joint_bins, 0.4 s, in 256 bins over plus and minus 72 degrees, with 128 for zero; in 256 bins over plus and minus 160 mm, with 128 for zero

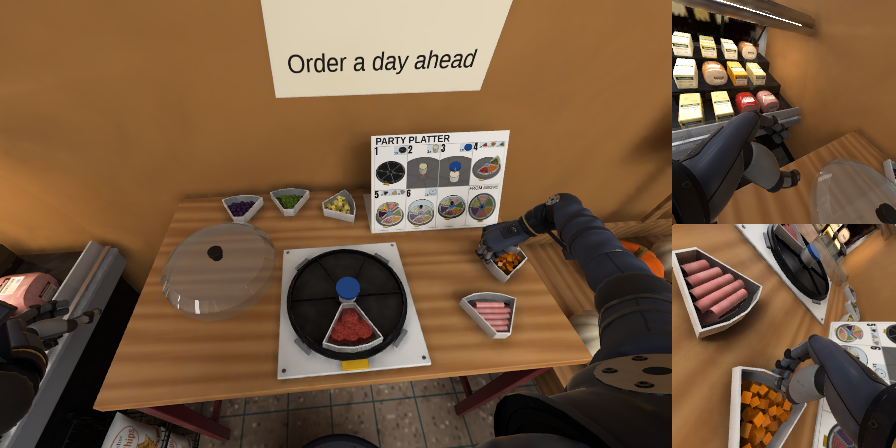R joints 28 55 -16 40 91 -82 -118, 454 -585 885, 12 -12 -99, 23 97 -9, 0, tips 16 40 123, 26 50 124, 8 52 124, -10 41 58, -21 40 52. L joints -14 63 -9 127 -1 -60 136, 498 372 1046, 70 -33 -64, -42 -91 0, 52, tips 15 -13 124, 24 -80 125, 6 -80 125, -10 -40 66, -22 -39 60. Torso joints 836. Base. Head -17 47. Camera 126 -24 1546, 65 -20 -73, -29 -96 0

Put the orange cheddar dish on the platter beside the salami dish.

123 133 131 139 131 126 135 0 128 128 128 128 127 128 128 128 128 127 129 127 128 129 127 128 128 128 128 128 128 128 138 128 128 128 128 128 128 128 128 128 128 128 128 128 128 128 128 128 128 128 128 128
